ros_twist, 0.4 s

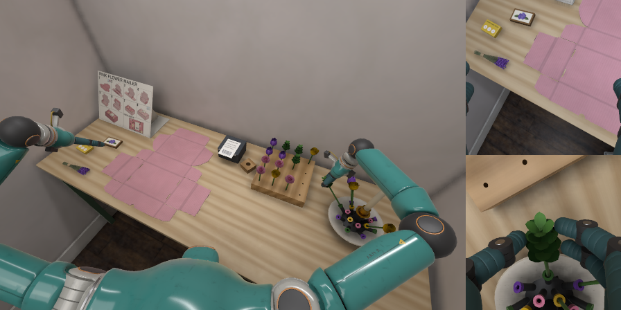R 526 -452 143, 11 12 -99, 73 -69 0, 28, tips 0 -24 145, 12 18 146, -12 24 146. L 457 465 386, 60 23 -77, 8 -97 -23, 126, tips 0 75 145, 12 -74 147, -12 -74 147. Base. Camera 6 -117 898, 64 7 -76, 9 -100 -2

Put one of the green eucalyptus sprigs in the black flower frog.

right_twist: {linear: {x: -0.010, y: -0.012, z: -0.012}, angular: {x: 0.00, y: 0.00, z: 0.00}}
right_gripper: {position: 0.024}
right_thumb: {thumb_x: 0.000, thumb_y: 0.000, thumb_z: 0.000}
right_index: {index_x: 0.000, index_y: 0.000, index_z: 0.000}
right_middle: {middle_x: 0.000, middle_y: 0.000, middle_z: 0.000}
left_twist: {linear: {x: 0.000, y: 0.000, z: 0.000}, angular: {x: 0.00, y: 0.00, z: 0.00}}
left_gripper: {position: 0.126}
left_thumb: {thumb_x: 0.000, thumb_y: 0.000, thumb_z: 0.000}
left_index: {index_x: 0.000, index_y: 0.000, index_z: 0.000}
left_middle: {middle_x: 0.000, middle_y: 0.000, middle_z: 0.000}
cmd_vel: {linear: {x: 0.000, y: 0.000}, angular: {z: 0.000}}
